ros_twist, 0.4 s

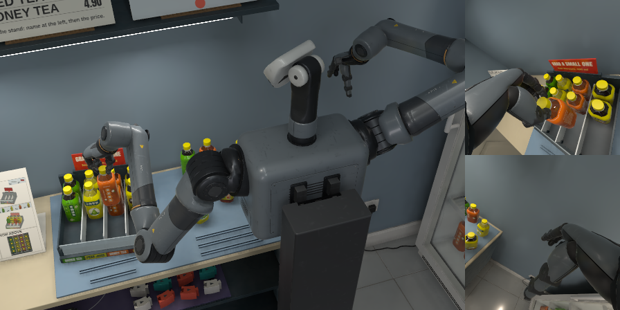R 441 -298 497, 0 0 -100, 100 -1 0, 96, tips 17 -13 122, 29 106 123, 6 107 125, -18 107 121. L 506 479 295, 0 -1 -100, -71 -71 1, 19, tips 17 -30 123, 25 -66 124, 6 -65 124, -13 -42 57. Camera -858 415 1476, 73 -20 -66, -28 -96 -3

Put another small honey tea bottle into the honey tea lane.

right_twist: {linear: {x: 0.000, y: 0.000, z: 0.000}, angular: {x: 0.00, y: 0.00, z: 0.00}}
right_gripper: {position: 0.096}
right_thumb: {thumb_x: 0.000, thumb_y: 0.000, thumb_z: 0.000}
right_index: {index_x: 0.000, index_y: 0.000, index_z: 0.000}
right_middle: {middle_x: 0.000, middle_y: 0.000, middle_z: 0.000}
right_ring: {ring_x: 0.000, ring_y: 0.000, ring_z: 0.000}
left_twist: {linear: {x: -0.001, y: 0.002, z: -0.106}, angular: {x: -0.01, y: 0.00, z: 0.04}}
left_gripper: {position: 0.004}
left_thumb: {thumb_x: 0.000, thumb_y: 0.000, thumb_z: 0.000}
left_index: {index_x: 0.000, index_y: 0.000, index_z: 0.000}
left_middle: {middle_x: 0.000, middle_y: 0.000, middle_z: 0.000}
left_ring: {ring_x: 0.000, ring_y: -0.003, ring_z: -0.001}
